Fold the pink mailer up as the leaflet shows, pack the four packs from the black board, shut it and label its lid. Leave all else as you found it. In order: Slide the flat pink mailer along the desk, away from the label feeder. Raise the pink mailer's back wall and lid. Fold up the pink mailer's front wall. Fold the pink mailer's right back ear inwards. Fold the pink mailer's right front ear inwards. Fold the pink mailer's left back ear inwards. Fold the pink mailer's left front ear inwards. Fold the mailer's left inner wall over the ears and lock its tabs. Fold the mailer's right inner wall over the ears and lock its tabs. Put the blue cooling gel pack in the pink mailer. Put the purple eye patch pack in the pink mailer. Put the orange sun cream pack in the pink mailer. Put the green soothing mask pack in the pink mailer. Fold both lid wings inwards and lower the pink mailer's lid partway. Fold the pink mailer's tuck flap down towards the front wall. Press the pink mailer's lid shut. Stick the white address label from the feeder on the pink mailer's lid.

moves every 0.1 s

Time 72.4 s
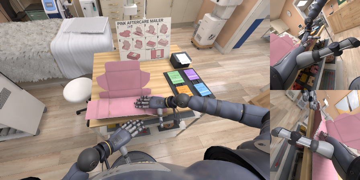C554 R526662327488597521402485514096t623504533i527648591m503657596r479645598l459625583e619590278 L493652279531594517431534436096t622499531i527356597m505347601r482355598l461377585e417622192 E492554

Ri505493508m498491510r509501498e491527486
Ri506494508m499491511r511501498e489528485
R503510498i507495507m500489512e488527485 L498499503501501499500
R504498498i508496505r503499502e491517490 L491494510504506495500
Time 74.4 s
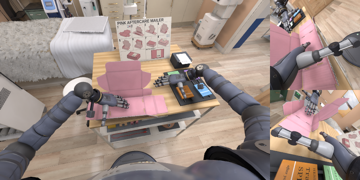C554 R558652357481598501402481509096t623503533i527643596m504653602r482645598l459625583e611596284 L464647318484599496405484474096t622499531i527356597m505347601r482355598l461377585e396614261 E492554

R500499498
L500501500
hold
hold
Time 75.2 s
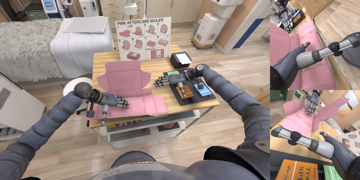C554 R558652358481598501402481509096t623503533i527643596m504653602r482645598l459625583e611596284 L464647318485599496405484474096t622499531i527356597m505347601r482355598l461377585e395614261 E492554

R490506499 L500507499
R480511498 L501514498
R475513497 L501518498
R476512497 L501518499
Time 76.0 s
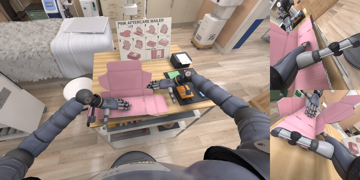C554 R544658354482598502402482508096t623503533i527643597m504653602r482645598l459625583e608601285 L466656318491600499404491474096t622499531i526353593m504339592r482352593l461377585e396616256 E492554

R506491470500493501500 Li502503503m500509512r501505506
R496490469500491501500i501500501 Li502507508r502510511
R488492469499492500500i503499502 Li502510511
R484495470499494500500i505500500 Li502509510m500510513r501509510
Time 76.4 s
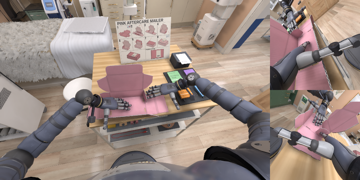C554 R543654341481598500402481498096t623503533i527643598m503652603r482645598l459625583e614598278 L466656318493600500404493474096t622499531i527355594m505341594r482354595l461377585e395616256 E492554

R479499479499496500500i502500500 Lm500511513r501506508
R475503489500497501500i499501499m503502499 Li501507508m499511513r500505506
R472505494500497501500i498501499m503501499 Li501506507m499511513r500506507
R474506496500497500500i499501499m501500500r500501498 Lr501507507
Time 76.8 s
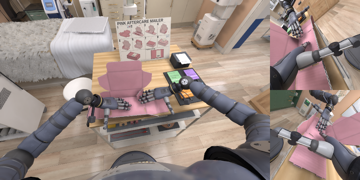C554 R531655333481598499402481493096t623503533i527643597m506653603r483644598l460625583e612600278 L466655319493600500404493473096t622499531i527356596m504342596r482355597l461377585e395616256 E492554

R484503499i499501498m499501498r500502498 Li500506507m499511513r501507507
R494501501m498505494r500501499l500501499 Lr501507508
Ri500502497m499505494 Lr501508508
Ri501504495r499498501l499502496 Li500507508
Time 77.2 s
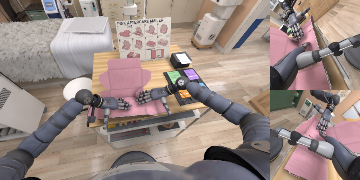C554 R528655333481598499402481492096t623503533i527643598m505656600r483646597l460626582e610602279 L466655319493600500404494474096t622499531i527356597m504342597r482355598l461377585e395616256 E492554

Rr499498501l500500499 Li500507507m500511513r502506506
Rr498498502l500500501 Li501504504r502506506
Ri499500500 Li502501501m501511513
Ri500499501r499498503 Li502502501r503506506
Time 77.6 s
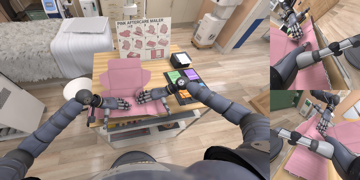C554 R528655333481598499402481492096t623503533i527646594m505656599r482644598l460625583e610602279 L466655319493600500404494474096t622499531i527356596m504342596r482355597l461377585e395616256 E492554

Ri500499501l500498503 Lm501511513r503506506
Ri500499502r500499502 Lm501511513r502506507
Ri500498502r501501500 Li500504505
R501502502r501503497l500500499 Lm500511513r501506507
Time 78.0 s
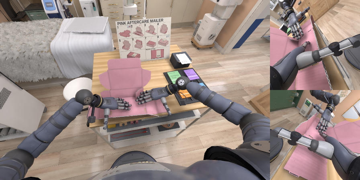C554 R528655333481598499402481492096t623503533i527642598m505656599r482644599l460623585e610602279 L466655319493600500404493473096t622499531i527356595m505341596r483354597l461377585e395616256 E492554

Ri500502497r501503496l500503496 Li499504505m499511513r500507508
Rr500503496 Li499504505r500508509
Ri500504495r499503496 Lm499511513r500509509
Ri500504495r498504494l499503496 Lm499511513r500505506
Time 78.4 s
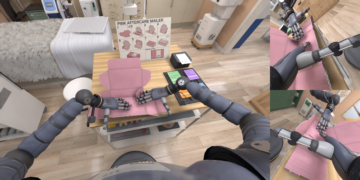C554 R529656333481598499402481492096t623503533i527643597m505656599r483645598l460626581e610602279 L466655319493600501404493474096t622499531i526356596m504342596r482355597l461377585e395616256 E492554

Rr497504494l499500500 Li500504506r500503503
Ri500502498r497504494l500499502e493511495 Lm500511513r501501501
R499500502e488520490 Li501506507m501511513r501496494
Ri500499501r498504494l500498502e485523488 Lr502496494
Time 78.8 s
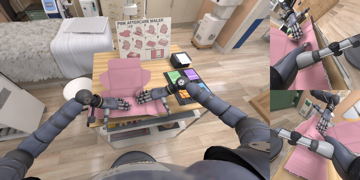C554 R528655333481598499402481492096t622503533i527646594m505656599r481648594l460625582e608606277 L466655318493600500404493474096t622499531i526355596m504342596r482354596l461377585e395616256 E492554

Ri500498502r499504494l500498502e484522488 Li502504504m502511513r502496494
Ri500498502r501504494l500498503e482522488 Li503502502m502511513r502496494
Rr502502497l501496504e479521489 Li503501501m502511513r501496494
R503501500r501499502e481519488 Li502503503m501511513r499496494
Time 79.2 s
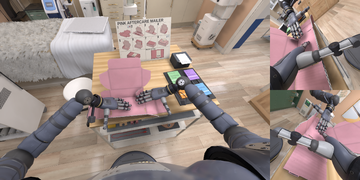C554 R529656333480598499402480492096t622503533i527644597m505656599r482650591l461621587e600616272 L466656318493600500404493473096t622499531i528354593m505340593r484351593l461377585e395616256 E492554

R518500493499504499500r500498503l500499501e501508480 Li501504504m500511513r497496494
R535499485499507499500r500498503l499501499e522495469 Li500505506m499510513r496497494
R545498479500510500500r500498503l499502498e533487460 Li499510510r498500500
R547499475500512500500e534483453 Li498509510m498510513r501503504
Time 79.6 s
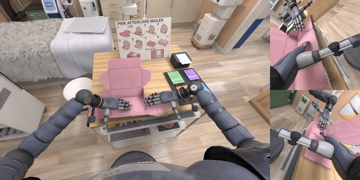C554 R543655326481598501402481503096t622503533i527644597m505656599r482648594l460622586e606615259 L466656318493600499404493473096t622499531i527354594m504340593r480350591l461377585e395616256 E492554

R546500470499515500500l500501499e530481445 Li498509510m498510513r502502504
R543501465499516500500e519483436 Li499506507m499511513r501504505
R530503456500515500500e509484431 Li501505506r501504505
R516504447500512500500e501483428 Li502504506m500511513r500499498
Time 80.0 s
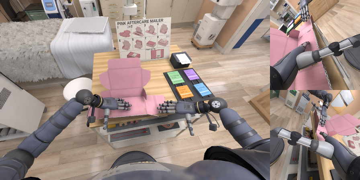C554 R558655308481598506405480525096t622503533i527644597m505656599r482647595l460623585e614608232 L466656318493600500404493474096t622499531i526355595m503341595r482353595l461377585e395616256 E492554

R505503442499510499500e493482428 Lm501511513r500496494
R499503442499509499500e486480431 Li502506507m502511513
R490503453499508500500 Li503505507m502511513r500496494
R481503468499506500500 Li503503504m502511513r500496494
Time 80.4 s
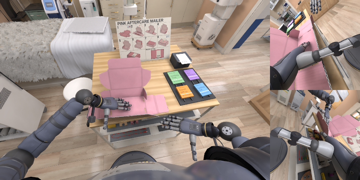C554 R557656288482598508409481536096t622503533i527644597m505656599r482647595l460623585e609600204 L466656319493600500404493474096t622499531i527354594m504341594r482351593l461377585e395616256 E492554

R470502490 Li503501502m502511513r500498497
R465502509 Li503498497m502511513r500501502
R472502524 Li503497495m502511513r500503504
R483502531e502521534 Li502498497m501510513r500503504
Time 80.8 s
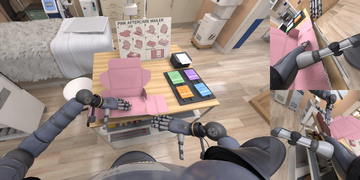C554 R544656290483598507410481539096t622503533i527644597m505656599r482647595l460623585e605606206 L466656318492600499404492473096t622499531i529351590m505339591r482350591l461377585e396616256 E492554

R496501535e505516537 Li500501500m500510513r500504506
R504500538500499500500r498501498e505514537 Li497504505m499510513r500508509
R506500541500498500500r491503495l502499501 Li496506508r500509511
R504500542500498500500l503499501 Li496509510r502510512
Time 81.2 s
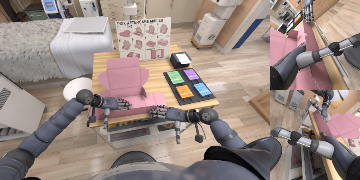C554 R544656306483598507408481535096t622503533i527644597m505656599r491646596l459622586e607612223 L466656319492600500404492473096t622499531i526353592m500340592r478352593l461377585e395616256 E492554

R493502539500498500500r488504495l505500500 Li497509510m505510513r505510512
R481504534499499500500r488504495l506501499 Li500509510m511510513r510510511
R472504520499499500500m499499501l507502498 Li503506507m512510512r512508509
R467505507499498499500r488503495l505501500 Li509504506m512510513r512506506
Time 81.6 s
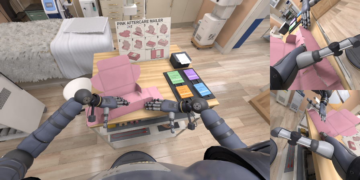C554 R537657316480598508407479531096t622503533i527644597m505655600r490649592l465623585e604618237 L465655321492600501405493469096t622499531i523356596m500343596r478356599l461377585e395616256 E492554

R467505499498498498500m499499501r488503495l498500500 Li510505506m512510512
R470505495497499497500m500498502r488503495l495500500e483514508 Li510505505m512511512r511504503
R479504495r490503494e487510505 Li509505504m512512512r510501501
Rm500499501r489501496 Li506504503r507500500
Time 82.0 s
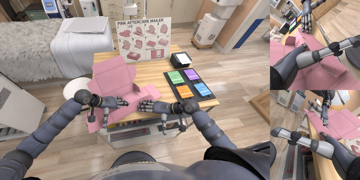C554 R528658314480598508407478529096t622503532i527644597m505653602r480653586l461623585e600622238 L465655320493600501405494469096t622499531i530356596m505343597r488355598l461377585e395616255 E492554

Rr490497503l499500500 Li503504503m511512512r503500500
R498503502r493495506 Li499504504m510512512r496500500
Rr496493509 Li495505505m509512512r491501502
R499504503497500497500r498492511 Li494506507m509511512r489503504
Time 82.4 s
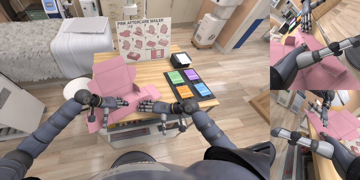C554 R528657314479597509407477529096t622503532i527644597m504653602r479650590l460623585e599622238 L465656320493600500405494469096t622499531i527356595m503342596r483353596l461377585e395616255 E492554

Rr500494508 Li494506507m510509510r489505505
Rr502496506 Li496505506m512508509r491505504
Rr503497504 Li499505506m512507508r495500499
R509505500r502499502 Li504505507m510506508r500499499
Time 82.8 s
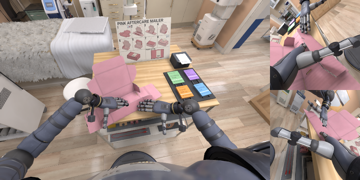C554 R528657315479597509407477529096t622503532i527644597m504653602r483650591l460623585e599622238 L465655319493600499405493471096t622499531i523356596m505342595r477354596l461377585e395616256 E492554

R524502499r501499502 Li508506508m510505507r506500500
R537498500r497501499 Li510508509m508508510r511499499
R543493501r493501498 Li510505505m506511513r511499498
R543486502498499499500r490501497e521481497 Li511500498m502511513r511503502
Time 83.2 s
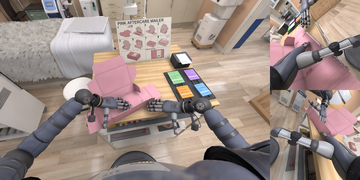C554 R543655313481598506406480529096t622503532i527644597m504653602r481649592l460623585e607616236 L466655319493600499405493471096t622499531i527355596m508341595r488352593l461377585e395616255 E492554

R540477505499497499500r491502496e520481502 Li511497495m499511513r502504504
R528467509498495496500r496503494 Li509497495m495511513r495503504
R513459512497494491500r502503495 Li503496494m493511513r489504506
R499455515497493488500r506499502 Li493496494m494511513r489505506
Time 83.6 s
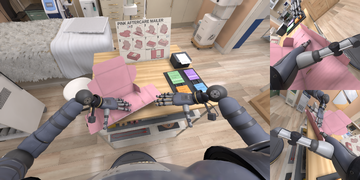C554 R553639317489599503403489522096t622503532i527644597m504653602r477650591l460623585e616607243 L466656318492600500404493473096t622499531i535351589m501340593r483353594l461377585e395616256 E492554

R491454516497493488500r505499502 Li491499500m497511513r489505506
R492466512498495491500r503500501 Li493502503m503511513r491508509
R497485507 Li498502503m508510513r494510510
R500498503499499499500r501500500 Li499504505m512511513r498506507
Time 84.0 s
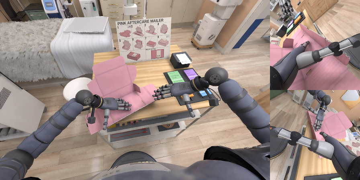C554 R551628321500600500401500516096t622503532i527644597m504653602r481648593l460623585e619602259 L466656318493600501404493474096t622499531i527353592m500341595r479354597l461377585e395616256 E492554

Rr501498503 Li500504505m512511513r500499499
Rr501497503 Li500504505m512511513r502496494
Rr500498502 Li499506507m512511513r503496494
Rr500499501 Li497508509m512511512r504496494
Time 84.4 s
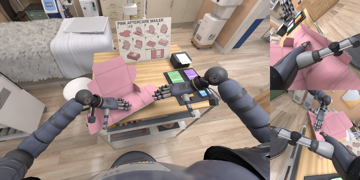C554 R551628320500600500401500516096t622503532i527644597m504653602r482645597l460623585e619602259 L466656318493600500404493473096t622499531i529354593m505340593r483352593l461377585e395616255 E492554

R499503505 Li495510511r503496494
R496511522502500501500 L499511497i492510511r501496494
R493518540504499502500 L498510497i491510511m509511513r498499498
R491521549505498502500 L498509497i490510511m508510512r497502503
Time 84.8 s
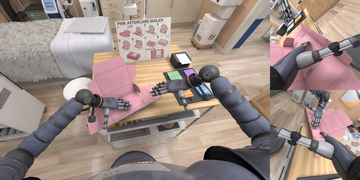C554 R549633332498600503401498515096t622503532i527644597m504653602r482645597l460623585e615605264 L466655318492600499404492473096t622499531i527355595m505341595r484350591l461377585e395616256 E492554

R491521550505498502500e473516528 L498509497i489510510r498503504
R491521549505499502500 L498508497i490509509m507511513
R491521548505499502500 L497508497i492506506r500502503
R492521548505499501500 L497507497i497505505m508511513r500503504
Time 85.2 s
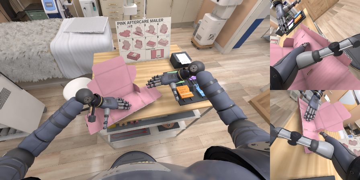C554 R545641350496600509401495513096t622502532i527644597m504653602r482645597l460623585e603610277 L466655318491600499404491473096t622499531i522356597m504342596r482352594l461377585e395616256 E492554

R491522548505499501500 L497507498i501504504
R491523545505499502500 L498506498i506503502r500501501
R493524539505499502500 L497506497i509503502m509511512r499499498
R496527524 L498505496i509503502m507511512r498498497
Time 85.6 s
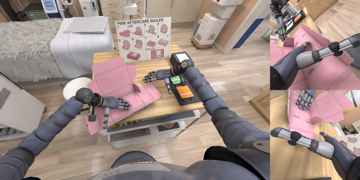C554 R542652370493599515401492510096t622502532i527644597m504653602r482645597l460623585e592611288 L466654318490599498404490473096t622499531i529357597m507342596r482353595l461377585e396616257 E492554

R499528510 L498504496i508502502m505511512r498500499
R500525501 L498504496i502503505m501511513r500502502
R501519496 L498503497498503505500i496504505m498511512r501502503
R503511487501503500500 L497504498498506505500i490502504m496511513
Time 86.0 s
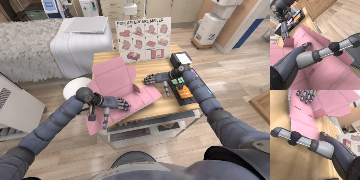C554 R542660371492598517401490511096t622502532i525645594m502656599r482645597l460623585e588613289 L466653318489599498404489475096t622499531i530359600m505344599r482354597l461377585e395616258 E492554

R505507477500506499500i501498503m502497504 L494505501498509505500i489501501m496511513
R507505472499508498500i504495506m504493508 L492506502498510504500i489499497m498511512
R508504471499508498500i505491510m506490512 L493505503498511504500i492498496m502508510
R510505471499508498500i508490510m507488512 L493506504498510504500i500497495m506505506
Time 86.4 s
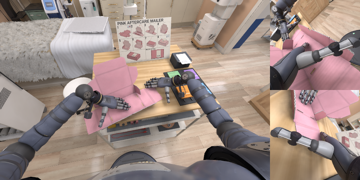C554 R544660360493598518403489523096t622502532i525644596m504654601r482645597l460623585e596616277 L464653319488599500401488489096t622499531i518357596m502343598r482355597l461377585e395614261 E492554

R511506471499509497500i509490510m508489511 L494505504498510504500i506498498m508504505
R511507471499509497500i509490509m506493507 L495505504499510505500i508500501m508501501
R511508470498509496500m504492507 L496505505499510505500i505501502m505498497
R510508470498509496500i503493507m500493506 L496504505499510504500i503501502m500497496r500501500
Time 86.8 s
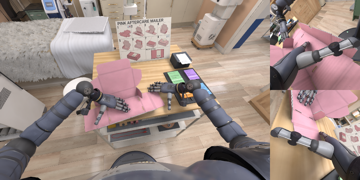C554 R548659349495598519409488539096t622502532i530642598m508652603r482645597l460623585e602617262 L462654321487599502401487503096t622499531i526355595m511340594r483354596l461377585e396612264 E492554

R509508472498508496500i501494506m497494506 L497504504499509503500m493498497r499500500
R506508482498504496500i498496505m494496505 L498503503499505503500i502503504m488500500r499502501
R503507492i496496505m494496505 Li502505506m488502503r499504505
Ri497495505m497496505 Li501507508m489505505r499506507
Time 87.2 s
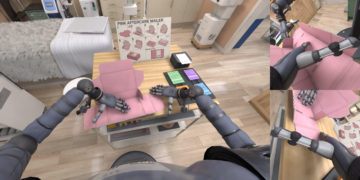C554 R549660344497598520411488544096t622502532i525644596m501654601r482645597l460623585e605617254 L462654322487599502401487510096t622499531i527355595m499340593r482354595l461377585e396612267 E492554

Ri500497503m500495506 Li501509509m495507509r499508509
R503502499498499497500i503499501m504494507 L498501500i501507508m503510513r499508509
R507488498497497498500i506497503m508494507 L497493501i501506506m511511513r500508508
R512477494496494499500i507496504m511496504e513488504 L498486500500498504500i500504503m512511512r500505505
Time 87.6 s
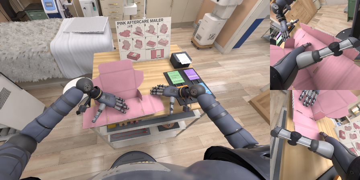C554 R551657342497598517410490542096t622502532i528642598m506650606r482645597l460623585e607615254 L462651322486599502401486509096t622499531i528362603m503348604r482361604l461377585e396611266 E492554

R514481484496490502500i504498502m509500498 L503485496500493503500i499498497m512510510r501499499
R514493473495486504500i499501499m499503496 L508488492500489502500i499495494m508504504r500494494
R514500468495484505500i496502498m494503497 L511494489500486501500i500495495m499496496r500494494
R514502467494485506500 L512498489500484500500m494493493
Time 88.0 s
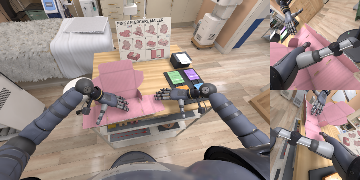C554 R556654331488599510404486523096t622502532i528643598m506653602r482645597l460623585e613610251 L465647318484599499402484492096t622499531i527357597m510352607r482356599l461377585e395612265 E492554

R514504462494487506500m497501499 L512501489500484500500m493493493
R514504455495491505500 L511501489500484500500r500500499e505511487
R512504447497499503500e510486453 L512500488500484500500
R509503443499506501500e506485440 L511501488500485500500
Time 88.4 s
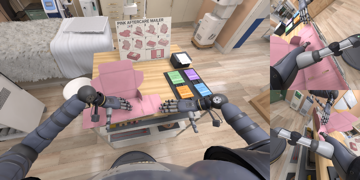C554 R561655310481598503403480517096t622502532i527643597m505653602r482645597l460623585e618604237 L470647313485599495406484469096t622499531i527357597m505347602r482356598l461377585e397616260 E492554

R506503443500509500500e499484435 L508508491500488500500
R500504449499509499500 L505516494500492500500
R484507465499506499500 L502520498
R469509481499504500500 L501522500
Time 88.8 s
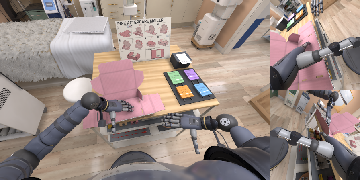C554 R558657292482598506406481527096t622502532i527643597m505653602r482645597l460623585e616599214 L472653312487599495410486459096t622499531i527357597m505343597r482355597l461377585e399619256 E492554

R461510491500503500500 L499524500m499503504
R464509495500502500500 L499526499i499500500m499507508
R479505498 L499523499i499502503m498510512r501503505
Li498505506
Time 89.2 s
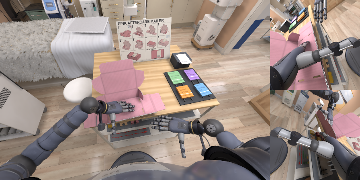C554 R546660290483598506406481530096t622502532i527643597m505653602r482645597l460623585e612604214 L473656313493600499409493459096t622499531i527353592m504339592r482352593l461377585e398620252 E492554

Lm498510513
R502501503 Li499507508m498510513r502507509
Li499506508m499511513r502503504
Li500506507m499511513r502500500
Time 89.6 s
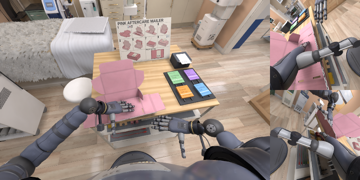C554 R546660290482598506406481530096t622502532i527643597m505653602r482645597l460623585e612604214 L473656313495600501409496459096t622499531i527354595m504341594r482353596l461377585e398620251 E492554

R501501503 Li500508509r502497496
Lr502496494
R501501503 Li500509510r501496494
Lm500511513
Li501510510r499500500
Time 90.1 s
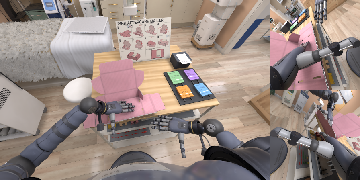C554 R546660290482598506406481530096t622502532i527643597m505653602r482645597l460623585e612604214 L473656313495600500409496459096t622499531i527355595m504341594r484350592l461377585e398620251 E492554

L498516499r499502502
R501498512 Lm501511513r499502503
R501492526499501500500 Li501510511
R501489536 L497517499493500511500i501509510r498497496
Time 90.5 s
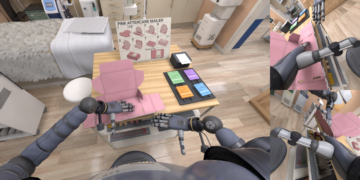C554 R546659293482598506406481530096t622502532i527643597m505653602r482645597l460623585e612606219 L473656313495600500409496459096t622499531i527356595m504341595r483352594l461377585e397620251 E492554

R501490539500499500500 Lr497497494
R499491539500496500500e499512539 Li500511511r498498496
R497491539500495500500r498500500 Li499510511m498511513r500500501
R490495536500494501500r498500499 Li498511511r501500501
